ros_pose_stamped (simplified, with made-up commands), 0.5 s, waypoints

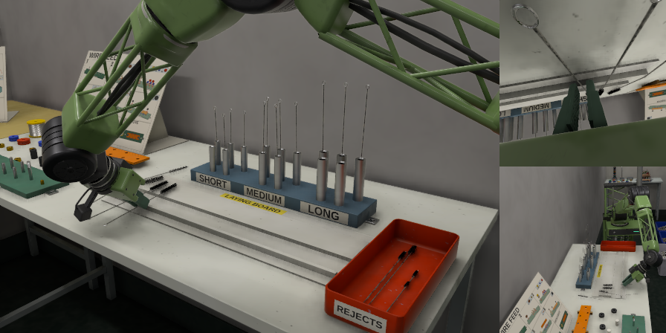R 1040 -90 796, 0 -71 -71, 100 1 0, 14. Base. Camera 401 610 1206, 45 -83 -33, -88 -47 -1
pose: {position: {x: 1.0404, y: -0.0903, z: 0.7962}, orientation: {x: 0.650, y: 0.657, z: -0.270, w: 0.270}}
gripper: {position: 0.0140}
base: {forward: 0.0000, left: 0.0000, turn_left: 0.000}

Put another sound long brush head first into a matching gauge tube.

pose: {position: {x: 1.0402, y: -0.0906, z: 0.7907}, orientation: {x: 0.647, y: 0.659, z: -0.269, w: 0.271}}
gripper: {position: 0.0000}
base: {forward: 0.0002, left: 0.0000, turn_left: 0.000}
